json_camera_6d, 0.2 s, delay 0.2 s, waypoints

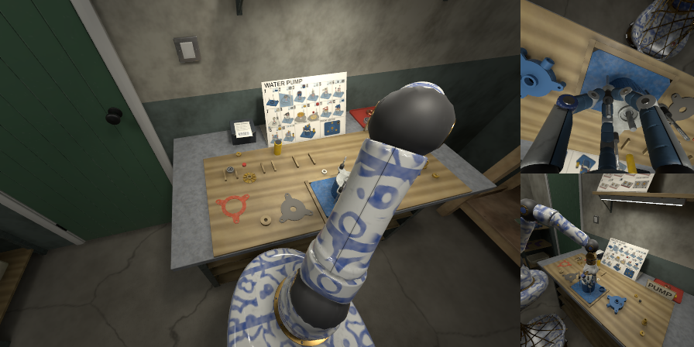R 395 22 727, 2 67 74, -99 9 -5, 11, tips 0 -13 147, 12 8 148, -11 7 146. Base. Camera 704, 0 -64 -77
{"arm": {"position": [0.395, 0.022, 0.727], "rotation": [0.103, 0.736, -0.669, -0.994, 0.091, -0.053], "gripper": 0.011, "thumb": [0.000, -0.013, 0.147], "index": [0.012, 0.008, 0.148], "middle": [-0.011, 0.007, 0.146]}, "base": [0.000, 0.000, 0.000]}

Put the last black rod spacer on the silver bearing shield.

{"arm": {"position": [0.395, 0.030, 0.735], "rotation": [0.103, 0.738, -0.667, -0.994, 0.091, -0.052], "gripper": 0.000, "thumb": [0.000, -0.005, 0.144], "index": [0.002, -0.001, 0.142], "middle": [-0.005, 0.003, 0.143]}, "base": [0.000, -0.001, 0.000]}
